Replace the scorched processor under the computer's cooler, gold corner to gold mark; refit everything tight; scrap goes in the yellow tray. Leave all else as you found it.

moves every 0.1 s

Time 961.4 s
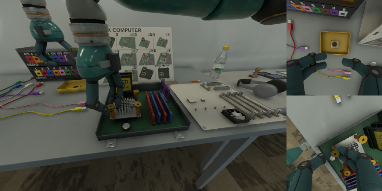C533 R478542299500600500522500598019t500482645i512517646m488518647e553485297 L417527352498600509598500520033t500526630i512476631m488475631e403467273 E492533

R501500500500446499500i500501500
R501500500500446499500
R501500500499446500500i500501501
R501500501499446500500
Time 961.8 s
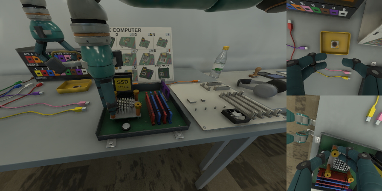C533 R478542299500600500446500584021t500481646i512518646m488518647e553481298 L417527352498600509598500520033t500526630i512476631m488475631e403467273 E492533

R501500501500445500500
R500500501500446499500e500490501
R500499501500446499500
R500499501500446500500
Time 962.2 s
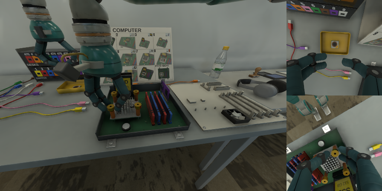C533 R479542300500600500402500519021t500481646i512518647m488518647e553478299 L417527352498600509598500520033t500526630i512476631m488475631e404467273 E492533

R500501501500445500500
R499500501500446499500
R499499501500446499500
R499500500500446500500
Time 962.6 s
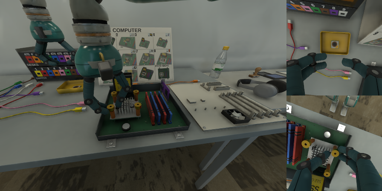C533 R478542300500600500419500442021t500481646i512518647m488518647e553476299 L417527352498600509598500520033t500526630i512476631m488475631e404467273 E492533

R500500501500446500500e500493501
R500500501500446499500
R499500501500446499500
R499501499500445499500
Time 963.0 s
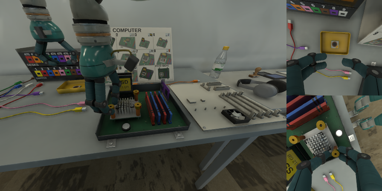C533 R478542300500600500485500401021t500481646i512518647m488518647e552474299 L417527352498600509598500520033t500526630i512476631m488475631e404467273 E492533

R499500500500446500500
R499499500500446500500
R499500500500446500500e498494501
R499500499500445499500
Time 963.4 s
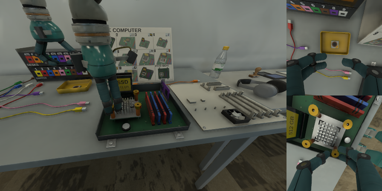C533 R478542300500600500552500414021t500481646i512518647m488518647e552472299 L417527352498600509598500520033t500526630i512476631m488475631e403467273 E492533

R499500499500445499500
R499500499500450500500t500505500i500495500m500496500
R500500500500469500500i500494500m500495500
Rt500506500i500494500m500495500
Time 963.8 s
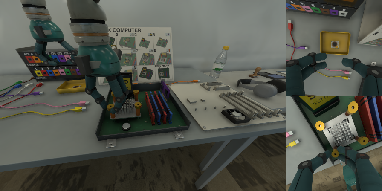C533 R478542300500600500597500475014t500484646i512515647m488516647e551471300 L417527352498600509598500520033t500526630i512476631m488475631e403467273 E492533

R500500500500498500500t500505500i500494500m500495500
Rt500501500i500499500m500499500
Rt500507497i500494498m500495498
Rt500513494i500489495m500490496
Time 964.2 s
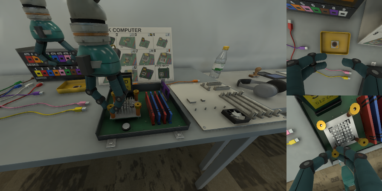C533 R478542300500600500597500477010t500486646i512513647m488514647e551471300 L417527352498600509598500520033t500526630i512476631m488475631e403467273 E492533

R500500500t500518491i500486493m500486494
Rt500514493i500489495m500489495
R500499500500504500500t500511495i500492497m500492497
R500499500500523500500
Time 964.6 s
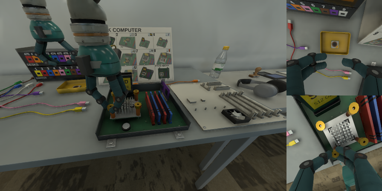C533 R478542300500600500597500474008t500487645i512512646m488513646e551471300 L417527352498600509598500520033t500526630i512476631m488475631e403467273 E492533

R500499501500542500500e500500500
R501500501500552501500
R501500500500554501500
R501499500500554500500
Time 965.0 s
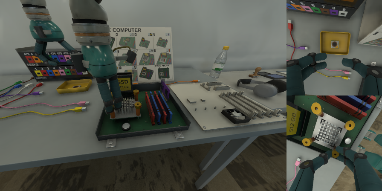C533 R478542300500600500557500418009t500487645i512512647m488513646e552473300 L417527352498600509598500520033t500526630i512476631m488475631e403467273 E492533

R501500500500554500500e500501500
R501500500500554501500
R501499500500554501500
R500499500500554500500
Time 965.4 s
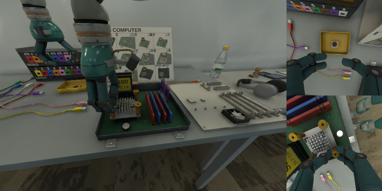C533 R478542300500600500472500404009t500487645i512512647m488513646e553474300 L417527352498600509598500520033t500526630i512476631m488475631e403467273 E492533

R500500500500555500500
R500500500500554501500e501502499
R500499500500554501500t500513494i500490496m500490496
R500500500500554500500t500514493i500489495m500489495
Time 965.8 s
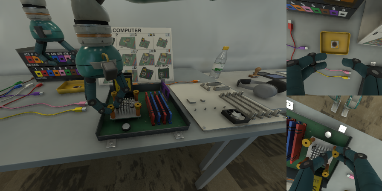C533 R479542300500600500411500454008t500487645i512512647m488513646e553476299 L417527352498600509598500520033t500526630i512476631m488475631e404467273 E492533

R500500500500555500500t500516493i500487495m500488495
R500499500501554500500
R500499500501554500500e500503500
R499500500500554501500
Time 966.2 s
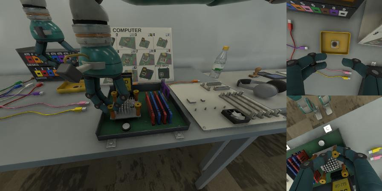C533 R479542299500600500402500522008t500487645i512511647m488513646e553478299 L417527352498600509598500520033t500526630i512476631m488475631e404467273 E492533

R499500500500554501500
R500499500500555500500
R500500500500554500500e499504499
R499500501501554500500t500511495i500492496m500492497
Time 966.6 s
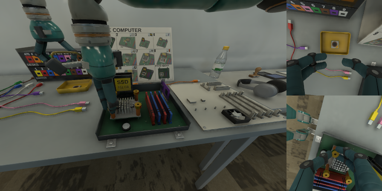C533 R478542299500600500456500590008t500487645i512511647m488513646e553481298 L417527352498600509598500520033t500526630i512476631m488475631e403467273 E492533

R499500501501555500500t500513495i500490496m500491497
R500500501500555501500t500515493i500489495m500490496
R500500501500555501500t500516492i500488495m500489495
R500500501500554500500t500515493i500489495m500490496e499506498
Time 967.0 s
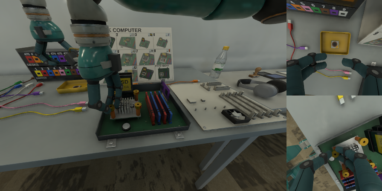C533 R478542299500600500535500594008t500487645i512511646m488512646e553485297 L417527352498600509598500520033t500526630i512476631m488475631e404467273 E492533

R500500501500554500500t500516492i500488495m500489496
R500500501500554500500
R500500501500551500500t500512495i500491497m500492497
R501500501500532500500t500504499i500497499m500497499
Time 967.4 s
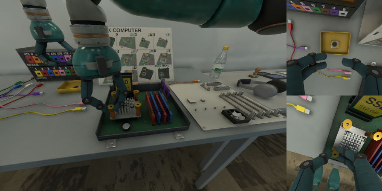C533 R477542299500600500586500551008t500487645i512511646m488512646e552489296 L417528352498600509598500520033t500526630i512476631m488475631e404467273 E492533

R501500500500508500500t500499500i500501500m500501500
R501500499500479500500t500498500i500502500m500502500e501493503
R501500499500457499500t500497500i500503500m500503500
R501500499500448499500t500497500i500504500m500504500
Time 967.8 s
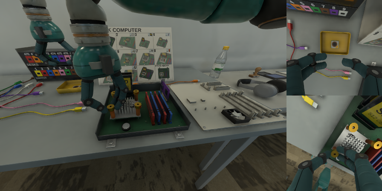C533 R478542299501600500566500575015t500483646i512515647m488515646e552487297 L417527352498600508598500520033t500526630i512476631m488475631e403467273 E492533

R501500499500446500500t500498499
R500499500500446500500
R500499500500446500500i500502500
R501500500500446500500t500499500e501489502
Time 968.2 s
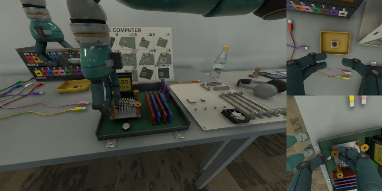C533 R478542299500600500502500600019t500481645i512517647m488517646e553484298 L417527352498600509598500520033t500526630i512476631m488475631e403467273 E492533

R501500500500446500500m500501500
R501499501500445499500
R501501500500446499500
R501500501500446499500
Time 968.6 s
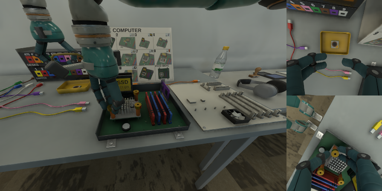C533 R479542299500600500423500564020t500481645i512518647m488518646e553480298 L417528352498600508598500520033t500526630i512476631m488475631e404467273 E492533

R500499501500446500500
R500500501500446500500
R500501501500446499500e499492502
R500500501500446499500
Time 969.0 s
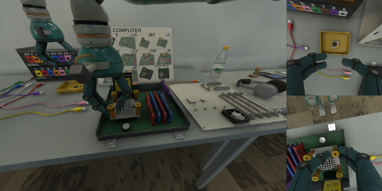C533 R479542300500600500401500489020t500481645i512518647m488518646e553477299 L417527352498600508598500520033t500526630i512476631m488475631e403467273 E492533

R500499501500446499500
R500499501500446499500
R499500501500445499500
R499500501500446500500
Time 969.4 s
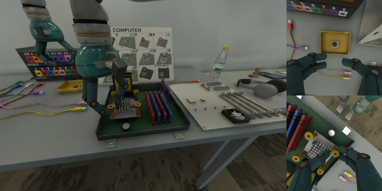C533 R478542300500600500439500420020t500481645i512518647m488518646e553475299 L417527352498600509598500520033t500526630i512476631m488475631e403467273 E492533

R499500500499446500500e499493500
R499500500500446499500
R499500500500446499500
R499501500500446499500
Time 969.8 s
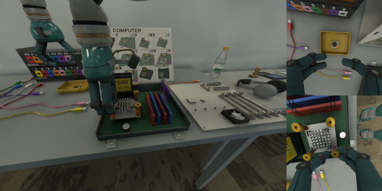C533 R478542300500600500515500401020t500481645i512518647m488518646e552473299 L417528352498600508598500520033t500526630i512476631m488475631e404467273 E492533

R499500500500446500500
R499500500500446500500
R499500500500446500500
R499499499500445499500e498494501
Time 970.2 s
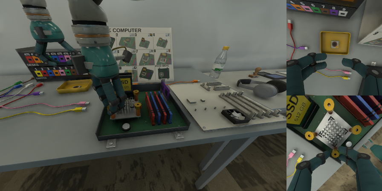C533 R478542300500600500581500442020t500481645i512518647m488518646e552473299 L417527352498600509598500520033t500526630i512476631m488475631e404467273 E492533

R499500499500450499500t500503500i500495499m500496500
R500500499500468500500t500504500
Rt500504500i500495500m500495500
Rt500504500i500496500m500495500
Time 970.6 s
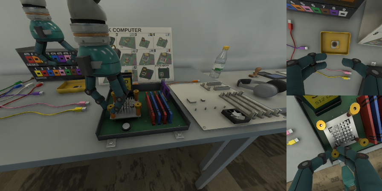C533 R478542300500600500597500477013t500484645i512514647m488515647e551471300 L417527352498600509598500520033t500526630i512476631m488475631e403467273 E492533

Rt500504500i500495500m500498500
Rt500503499i500498499m500498499
Rt500509496i500493497m500493497
Rt500515493i500488495m500488495
Rt500517492i500486494m500486494
R500500500500504500500t500518492i500486494m500486494
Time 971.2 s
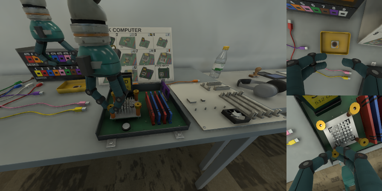C533 R478542300500600500597500476009t500487645i512512646m488513646e552471300 L417527352498600509598500520033t500526630i512476631m488475631e403467273 E492533

R500500500500522500500i500486494
R500499501500542500500
R501500501500552500500e501500500
R501500501500554501500
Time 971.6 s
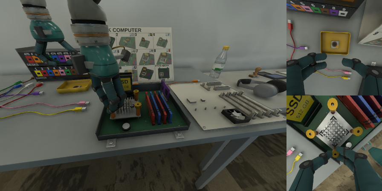C533 R478542300500600500573500432008t500487645i512511646m488512646e551472300 L417527352498600509598500520033t500526630i512476631m488475631e403467273 E492533

R501499501500554501500
R501500500500554501500
R501500500500554500500
R501500500500554500500e500501500
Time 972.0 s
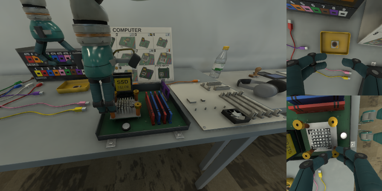C533 R478542300500600500511500401008t500487645i512511646m488512646e552474299 L417527352498600509598500520033t500526630i512476631m488475631e403467273 E492533

R501500500500554500500
R501499500500554501500
R500500500500554501500
R500500500500554500500
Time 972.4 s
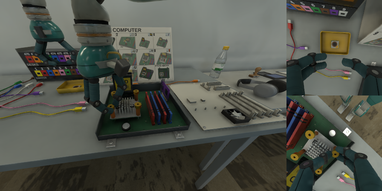C533 R479542300500600500429500429008t500487645i512511646m488512646e553475299 L417527352498600509598500520033t500526630i512476631m488475631e403467273 E492533

R500500500500554500500e500502499
R500500500501554500500
R500500500501554500500
R500500500500554501500
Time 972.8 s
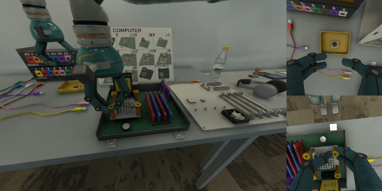C533 R479542299500600500400500501008t500487645i512511646m488512646e553477299 L417527352498600509598500520033t500526630i512476631m488475631e404467273 E492533

R500500500500554501500
R499500500500554500500e500504500
R499500500500554500500
R499500500501554500500
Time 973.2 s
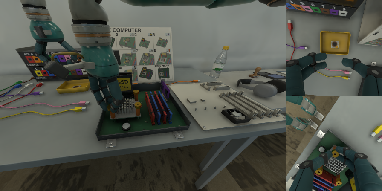C533 R478542299500600500431500573008t500487645i512511646m488512646e553480299 L417527352498600508598500520033t500526630i512476631m488475631e403467273 E492533

R499500500501554500500
R500500501500555501500
R500500501500554501500e500506498
R500500501500554500500
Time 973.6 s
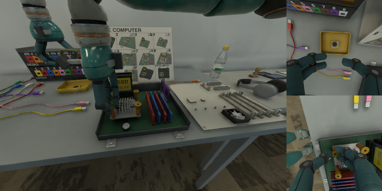C533 R478542299500600500504500600008t500487645i512511646m488512646e553483298 L417527352498600509598500520033t500526630i512476631m488475631e403467273 E492533

R499500501500555500500
R500500501500551500500
R500500501500532500500
R501500500500512500500
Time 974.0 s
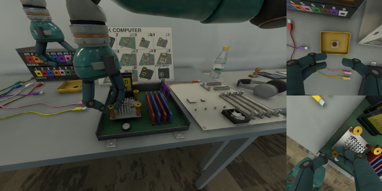C533 R478542299500600500564500576008t500487645i512510646m488513646e552487297 L417527352498600508598500520033t500526630i512476631m488475631e404467273 E492533

R501500500
hold
R501500500500504500500
R501500501500524500500e500500500
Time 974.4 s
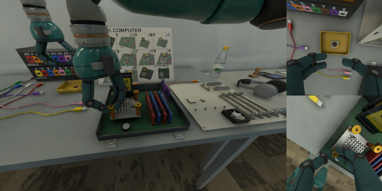C533 R478542299500600500567500574008t500487645i512510646m488513646e552487297 L417527352498600509598500520033t500526630i512476631m488475631e404467273 E492533

R501500501500541500500
R501500501500532500500
R501500500t500518491i500490496m500484494
Ri500493497
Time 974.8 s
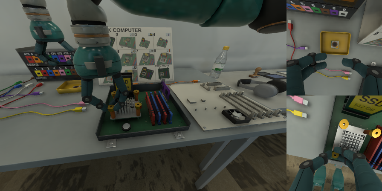C533 R477542300500600500591500542007t500487645i512506645m488514646e552488296 L417527352498600508598500520033t500526630i512476631m488475631e404467273 E492533

hold
Rt500514493i500496498m500487495
Rt500505498i500498499m500495498
R501500498500501500500t500499500i500501500m500501500
Rt500498500i500502500m500502500
R501500498500499500500t500497500i500503500m500503500
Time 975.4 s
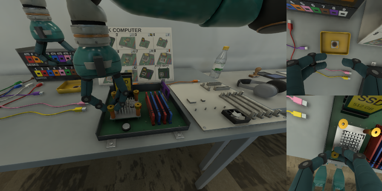C533 R477542300500600500591500541010t500485645i512508645m488516647e552488296 L417527352498600508598500520033t500526630i512476631m488475631e404467273 E492533

Rt500497500i500505500m500504500
R501498498t500494500i500512501m500505500
R500492498500500500500t500496500i500514501m500503500
R501485499i500512501m500501500
